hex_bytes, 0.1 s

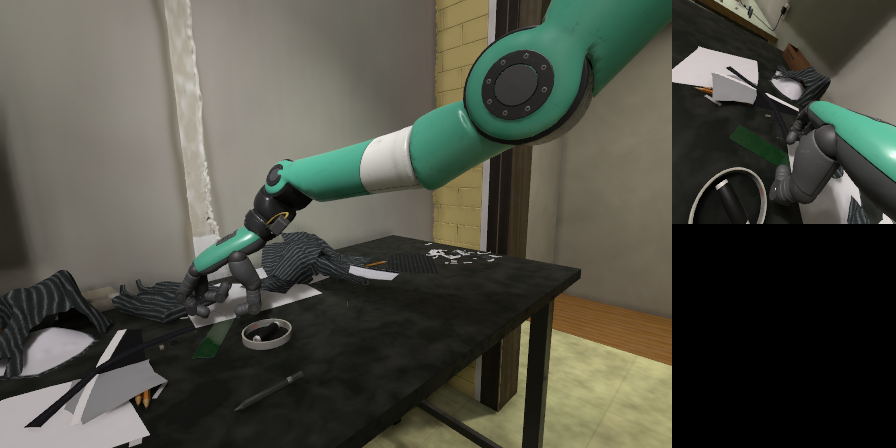R -214 265 566, -5 100 3, -100 -5 -5, 25, tips 24 27 133, 25 89 135, 9 55 93. Camera 1036, -1 18 98, 100 4 0

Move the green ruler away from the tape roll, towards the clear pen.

7FE80D85081F818800C9C800800800800800800800800800
